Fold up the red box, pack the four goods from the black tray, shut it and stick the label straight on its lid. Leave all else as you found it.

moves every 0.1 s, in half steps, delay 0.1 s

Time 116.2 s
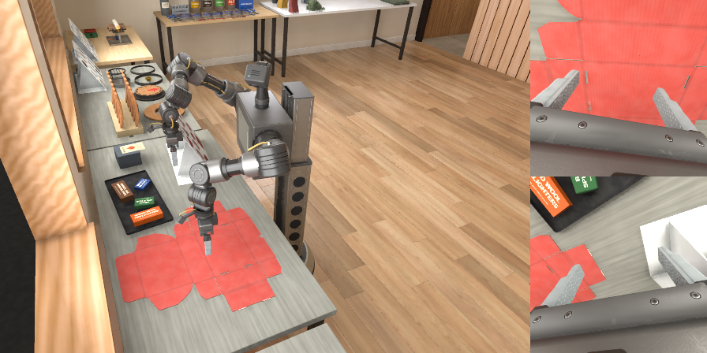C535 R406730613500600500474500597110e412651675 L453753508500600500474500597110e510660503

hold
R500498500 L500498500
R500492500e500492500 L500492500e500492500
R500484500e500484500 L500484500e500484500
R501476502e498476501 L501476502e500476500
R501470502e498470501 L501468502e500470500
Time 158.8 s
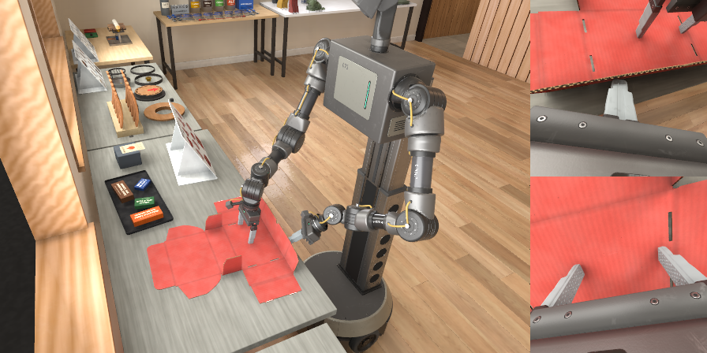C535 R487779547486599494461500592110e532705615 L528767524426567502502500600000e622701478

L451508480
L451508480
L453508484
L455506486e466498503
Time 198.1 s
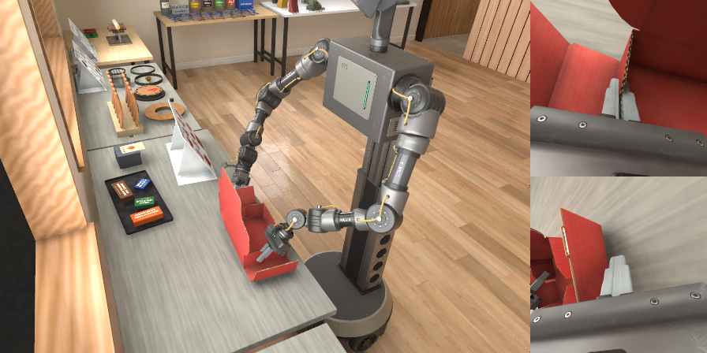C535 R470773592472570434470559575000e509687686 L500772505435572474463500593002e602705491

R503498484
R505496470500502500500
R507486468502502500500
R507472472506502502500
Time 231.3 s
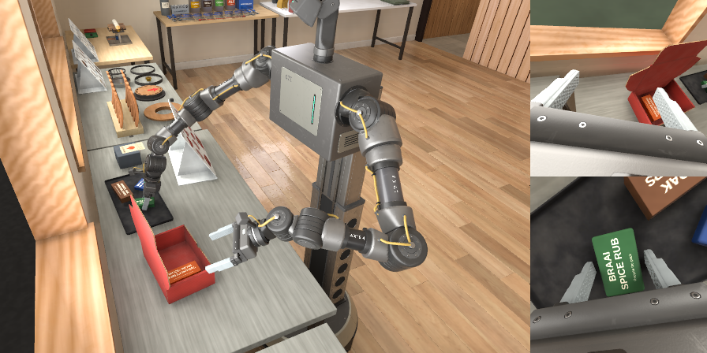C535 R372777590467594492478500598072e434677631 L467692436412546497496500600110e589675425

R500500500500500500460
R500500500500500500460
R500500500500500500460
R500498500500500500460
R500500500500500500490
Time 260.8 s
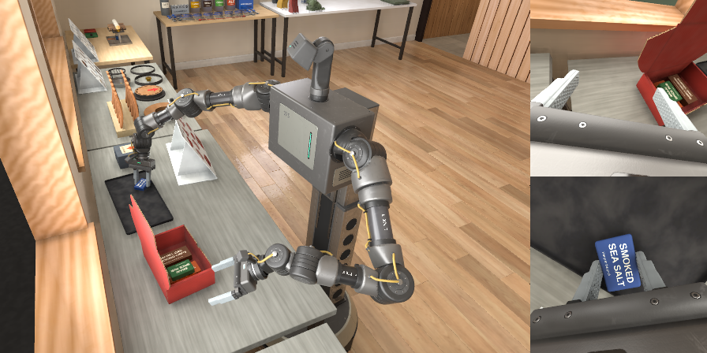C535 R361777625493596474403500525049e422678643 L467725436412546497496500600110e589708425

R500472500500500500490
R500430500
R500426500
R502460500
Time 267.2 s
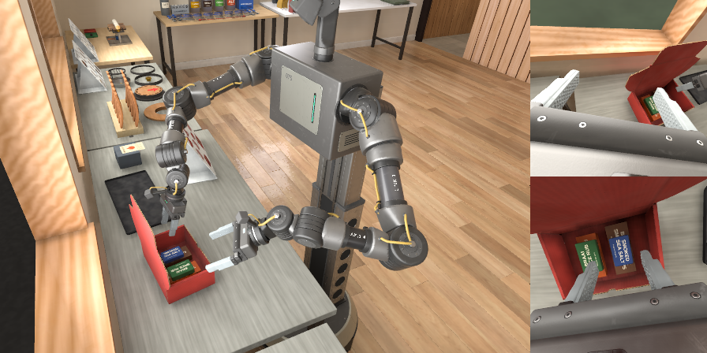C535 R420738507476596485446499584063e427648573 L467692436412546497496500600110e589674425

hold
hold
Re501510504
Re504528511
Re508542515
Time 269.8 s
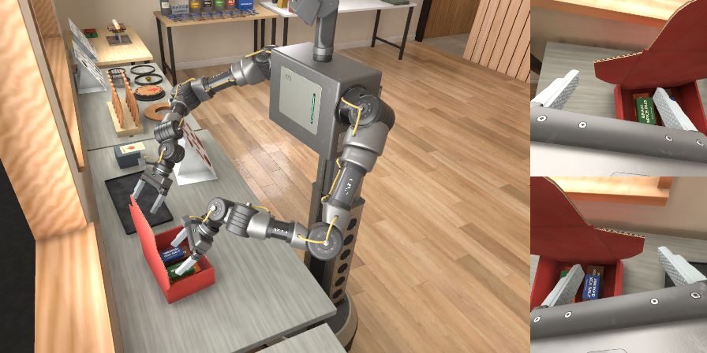C535 R395725525454573449426501567110e424662624 L436725460433572479470500595110e545692449

L505500497
hold
hold
R497500504500500500500
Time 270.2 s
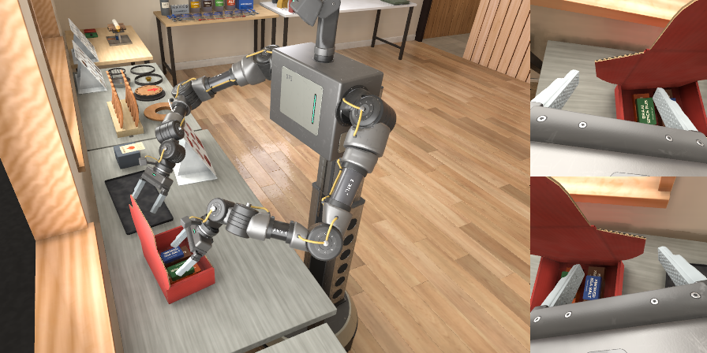C535 R395725524454572448426501567110e424662625 L437725459433571479469500595110e545692449

R497500504 L497498504
hold
hold
hold
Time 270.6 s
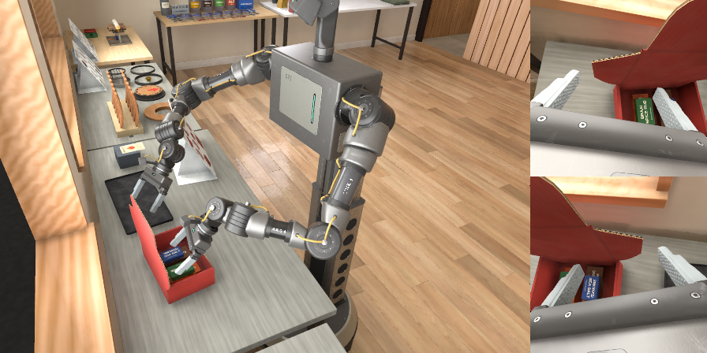C535 R395725525454572448426501567110e424662625 L436725460433571479470500595110e545692449

hold
R486520484 L481520495
R474538468 L461540488
R467548461 L452550483500502498500e463482505
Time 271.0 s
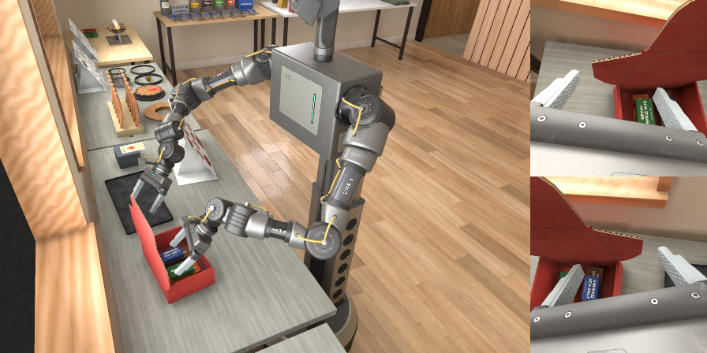C535 R394726524454572448426501567110e425663624 L435726460433571479469500595110e544692449

R469546461500500502500 L454546483e463484507
R486530470 L468528495
R503510482 L484510510
R510498487 L493498517
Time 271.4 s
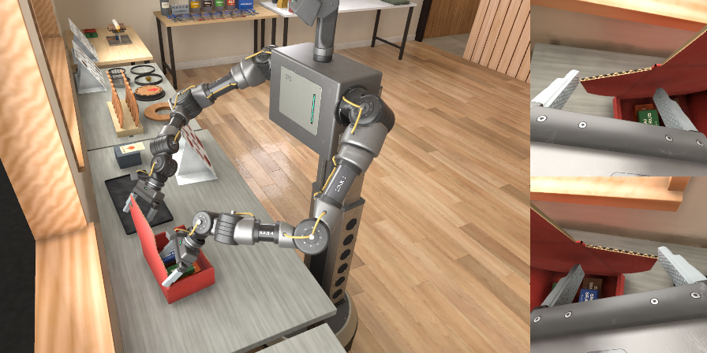C535 R388735516454572448426500567110e426667615 L426735457434572480470500595110e537689451

R514498490 L495498518
R511500494500502500500 L498500512500498500500
R512500498500504500500e499498496 L502500510500496500500
R516500500500506500500 L506500515502494500500
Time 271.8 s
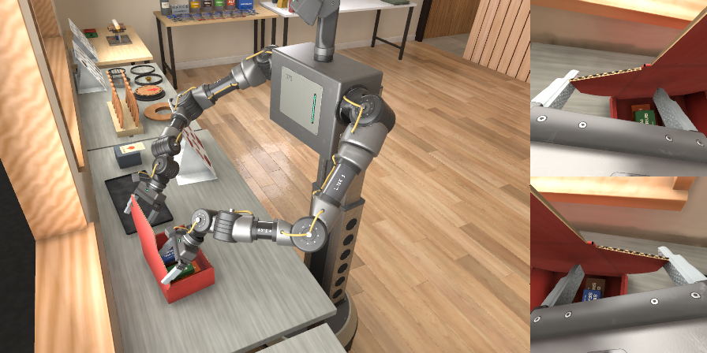C535 R390735514453572449427500568110e426668613 L425735459434572479469500595110e536689453

R520498501500508500500 L510500518502492500500
R522498499500510498500 L509500522500490500500
R523498497498512498500 L507500521500490500500
R525498494498514500500 L506498525502488500500
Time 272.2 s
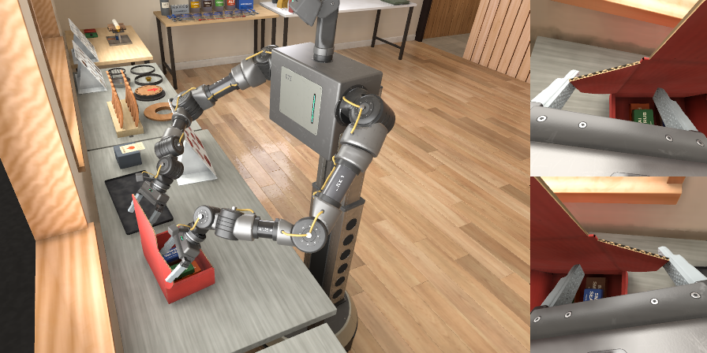C535 R392735516449572452431499572110e427668613 L427735461436572475464500593110e536691454

R529500492500516498480 L508498529502484500480
R536500489505518491500 L507500535505480493500
R536502489510520485460 L507502535510480485460
R529506494511512481460 L507506531513488482460
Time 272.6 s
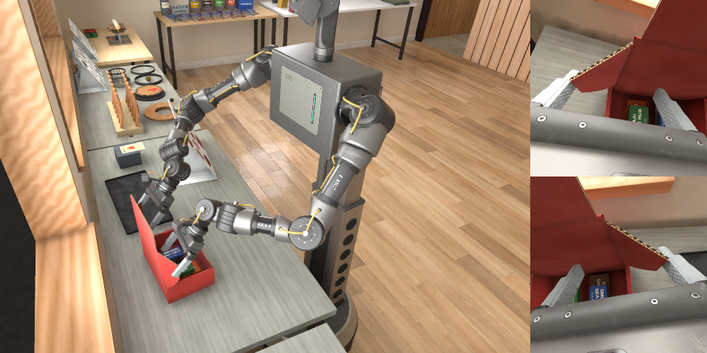C535 R398735516445574461441500581110e429672610 L430735466441574467451501587108e535692458

R526508502513504480460 L513510524513496480460
R524510504513500478460 L513510520513500478462
R520512499513500478460 L509512520513500478460
R517514496513500478460 L504514517515500478471
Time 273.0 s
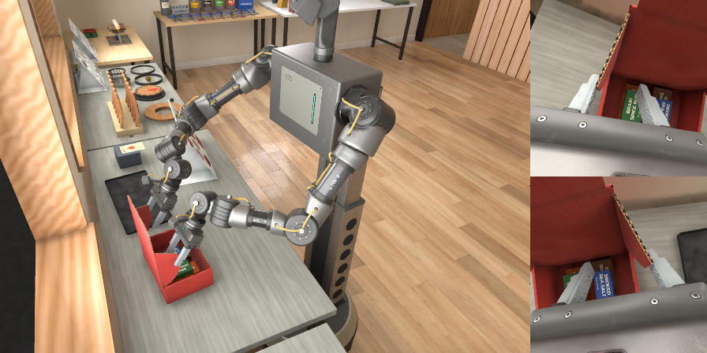C535 R403736516454583470446500584070e432675602 L432736471454584471447500585049e531696469

R510514498513500480460 L502516510513500480465
R497510510510500487460 L509512493508500487500
R487504522505500495473 L515504478
R489500521 L513504482
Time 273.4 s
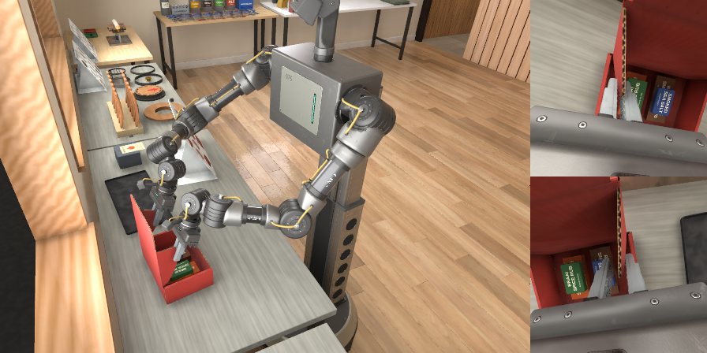C535 R405739516465591478446500584013e433674595 L433738472466591477446501584004e527697477

R499502508498500500500e496496514 L507504493500502502500
R508508503492498511500 L510510503492500511500
R515516506484498524500 L515516510484500524500
R523520511481498530500 L520522515481502530500
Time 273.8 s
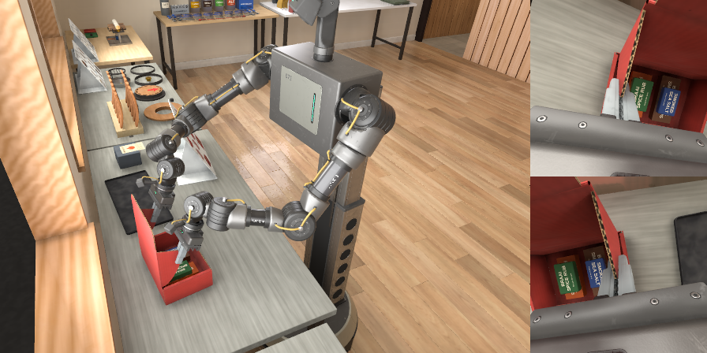C535 R403739519464590477447500585002e432674599 L435738470464591477446500584002e531698475

R525522512479498529500 L520522517481502532500
R523524509479498529500e489488547 L518524517481502530500
R521526509482498528500e481474519 L516526515481502530500
R517526509482498526500e481474491 L512526512482502528500e476456456
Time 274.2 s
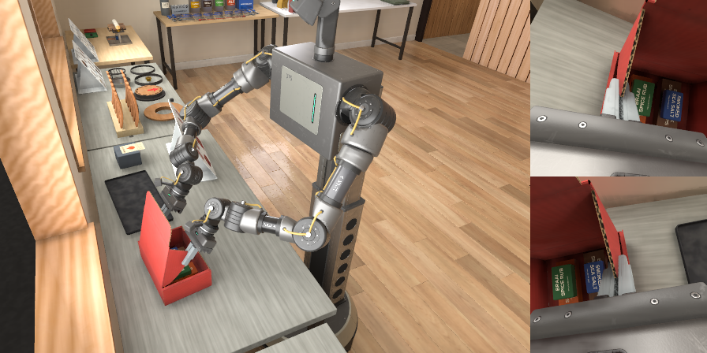C535 R407743521446577466447500585002e433677613 L439743472447578466445500584002e539695458

R517526509482498526500 L513526510482504528500e464464481
R517530509482498528500 L513528510479502529500
R513530508484498528500 L511528508479502529500
R509522505487498522500e525528453 L507518505485502522500
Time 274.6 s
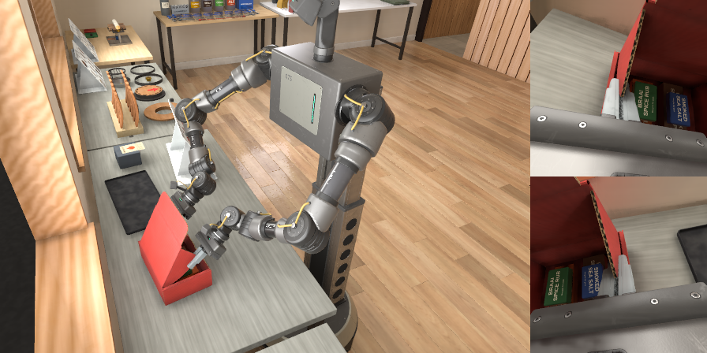C535 R410748523432559457447500585002e430674606 L442749474433560457446499584002e532687453

L502506502490502511500
L498498502497500504500
R502500498500498500500
hold
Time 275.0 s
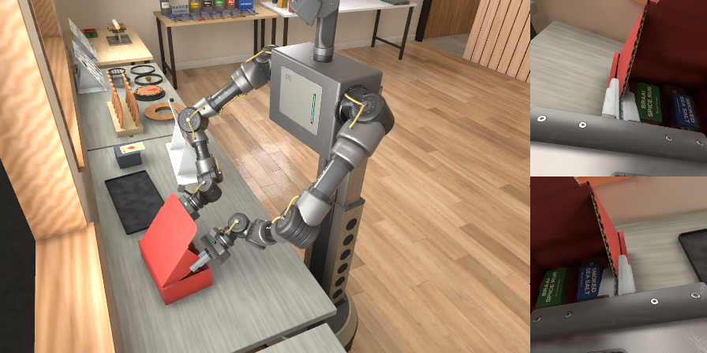C535 R411752524425547453447500585002e434677600 L444752475426547453446500584002e528686457

hold
hold
Re513520520
R504500499e525538538
Re532544543
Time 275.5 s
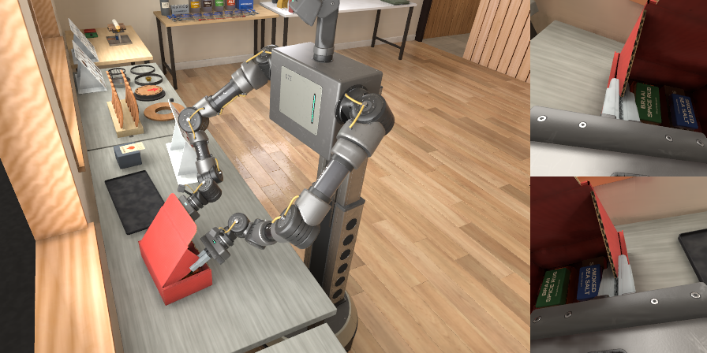C535 R411752524425547453447500585002e434679602 L444752475426547453446500584002e528686457

Re534544541
Re537544540
Re541544538
Re545542535
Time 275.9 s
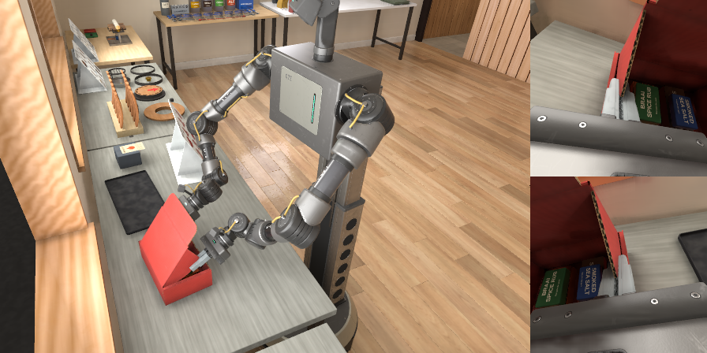C535 R412752524425546453447500585002e441688610 L444752475426547453446500584002e528686457

Re548540531
Re550540528
Re553540526
Re555540522
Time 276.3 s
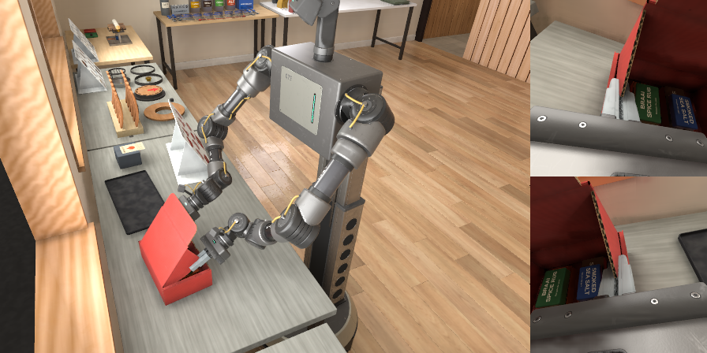C535 R412752524425546453447500585002e451696616 L444752475426547453446500584002e528686457

Re558538517
Re563536513
Re566534508
Re566534504
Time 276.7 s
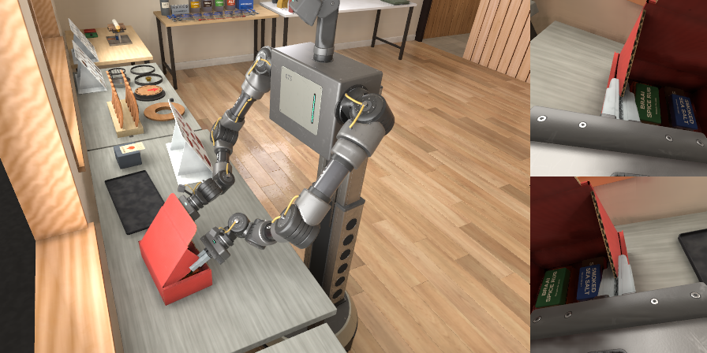C535 R411752524425546453447500585002e463704620 L444752475425547453446500584002e528686457

Re569532500
Re561526497
hold
hold
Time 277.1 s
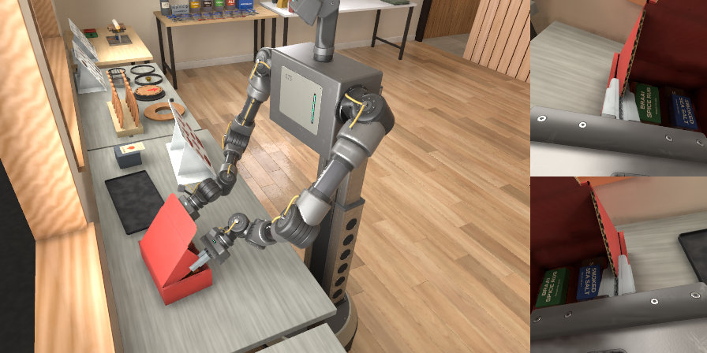C535 R412752524425547453447500585002e476710619 L444752475425547453446500584002e527686457

hold
R502502498500498500528
hold
L500500502
hold
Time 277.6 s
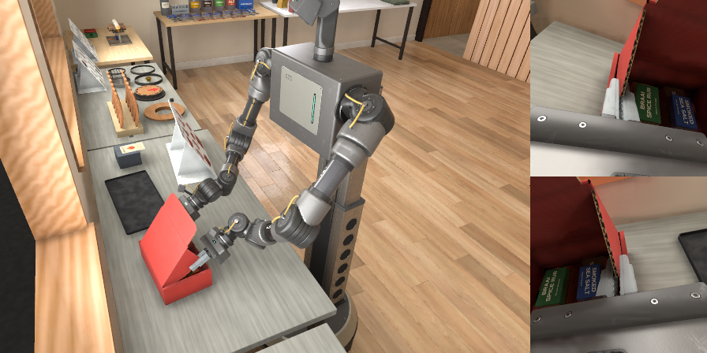C535 R412752524425547453446500584006e477710619 L444752475425547453446499584002e528686457

hold
hold
R503494505
R533476523
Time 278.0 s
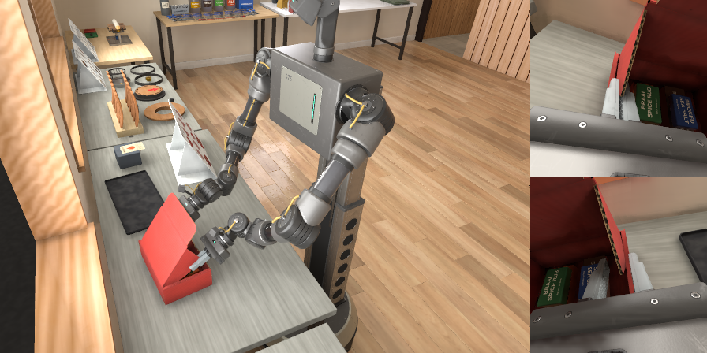C535 R412752524426547452446500584030e477710619 L444752475425547453447499585002e528686457

R561462541500498502500
R546466543505488505500
R511476532512476512500
R488484527516468515500
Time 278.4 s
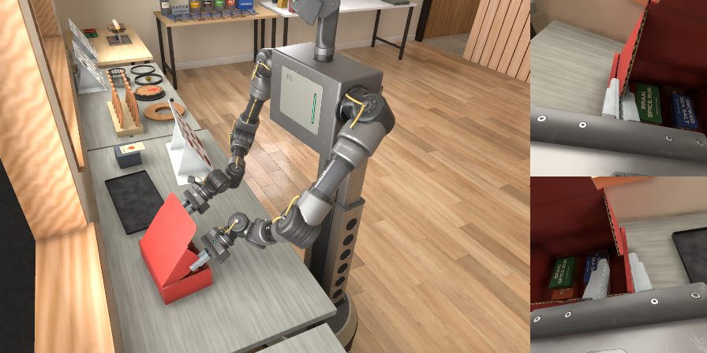C535 R420745531427546449441496581030e480710628 L444752475425547453447500584002e528686457

R484488524516466515500
R484488524516466515500
R486486524516466515500
R489484523516466515500
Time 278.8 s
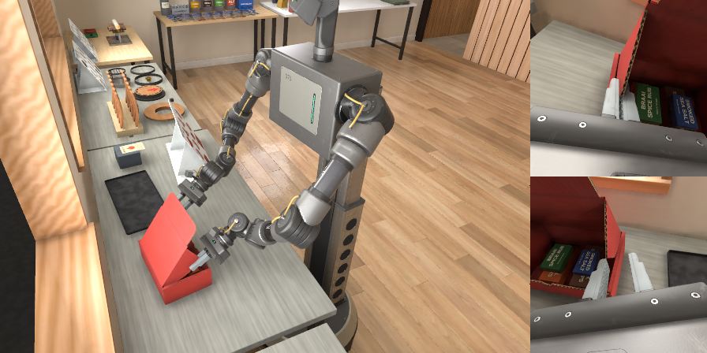C535 R417743536436545438425480563030e470703641 L443752475425547453447500584002e528686457

R489480519516466515515
R492476511516466515500
R493470503516466515500
R496466499514466514500
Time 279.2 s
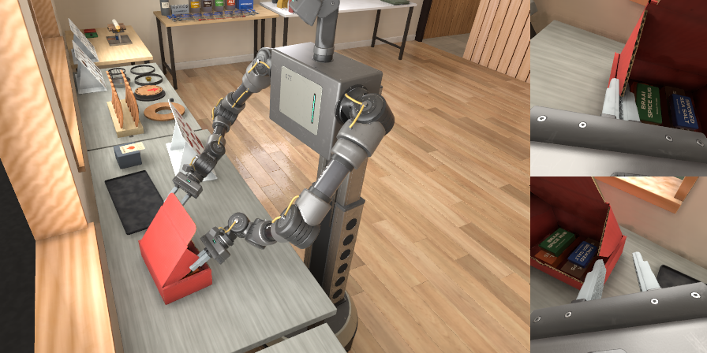C535 R415738539447547429415465541045e460693651 L444752475425547453447500584002e528686457

R498466500514466512500
R498466502516466513500
R496466501516466515500
R496466501516466515500
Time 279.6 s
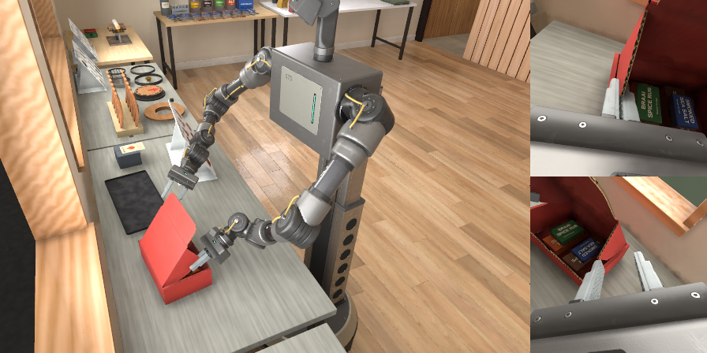C535 R415731540460550424413453515045e451683655 L444752475425547453447500585002e528686457

R498468502516468515500
R497468504516468515500
R497468504516466515500
R498466502516466515500e462450496
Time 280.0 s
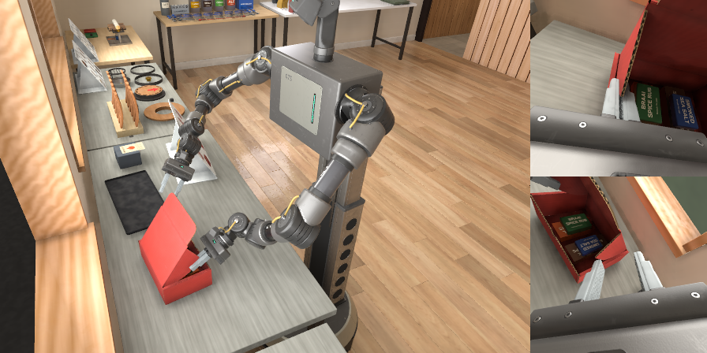C535 R414725540472556422418444489045e443673656 L444752475425547453447500585002e528686457

R498468502516466515500
R497468504516466513500
R495470505516468513500
R495480503511480508500
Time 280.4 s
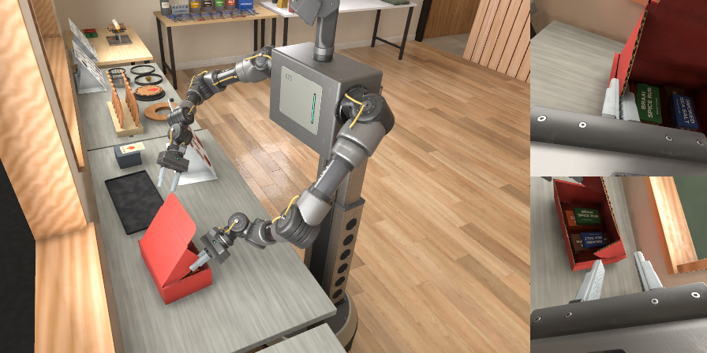C535 R414719541484562423428439466045e436664655 L444752475425547453447500585002e528686457

hold
hold
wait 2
R502500498
R503498496
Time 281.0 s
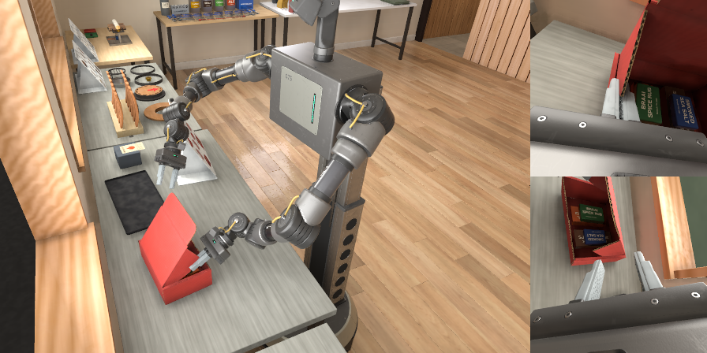C535 R413716541489565425434439457045e434661654 L444752475425547453447500585002e528686457

R503498496
hold
hold
hold
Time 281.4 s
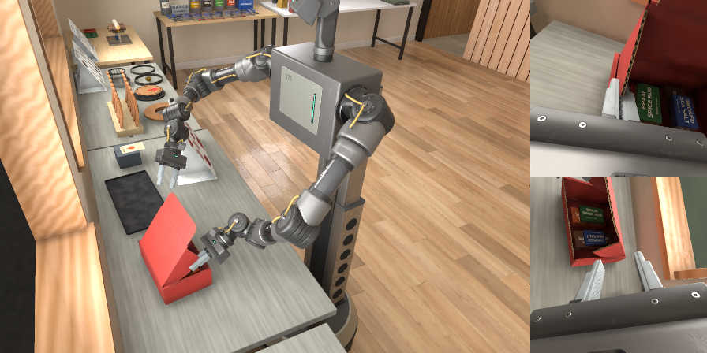C535 R413716540489565425434439457045e434661654 L444752475425547453447500585002e528686457

R517502466
R535506430
R545506412500502500500
R543506413500502500470
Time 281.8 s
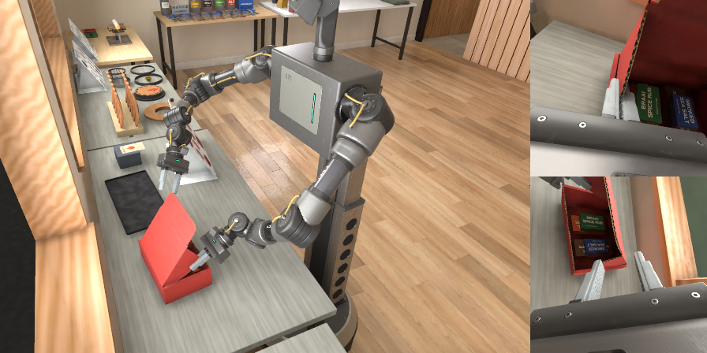C535 R418717531489565425433439458045e433664648 L444752475426547453446500584002e528686457

R538510419
R531514424
R527518429e498526429
R524518433
